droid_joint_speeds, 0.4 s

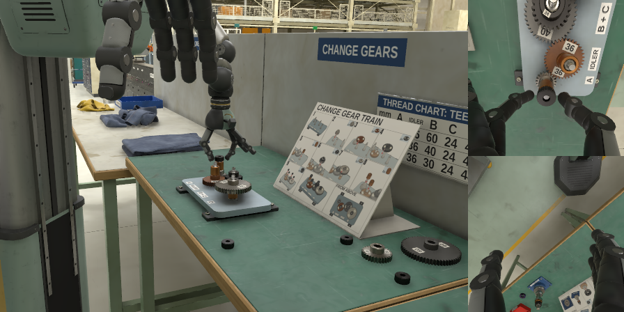R joints -6 122 11 129 -71 27 48, 375 -396 422, 0 0 -100, 0 100 0, 126, tips 0 -75 145, 23 74 147, 0 74 147, -23 74 147. L joints 63 113 -119 122 -37 -16 126, 135 521 105, 0 0 -100, -79 -61 0, 35, tips 0 27 144, 23 -103 129, 0 -25 146, -23 -98 133. Torso joints 938. Base. Camera 553 -763 450, -27 93 -25, 96 28 2

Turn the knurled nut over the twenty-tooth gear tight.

[-0.01, 0.00, 0.00, 0.00, 0.00, 0.00, 0.00, 0.00, 0.000, 0.000, 0.000, 0.000, 0.000, 0.000, 0.000, 0.000, 0.000, 0.000, 0.000, 0.000, 0.12, 0.02, -0.07, -0.01, -0.06, -0.01, 0.72, 0.79, 0.000, -0.010, 0.000, 0.000, 0.000, 0.000, 0.000, 0.013, 0.000, 0.000, -0.004, -0.004, 0.000, 0.000, 0.000, 0.000]
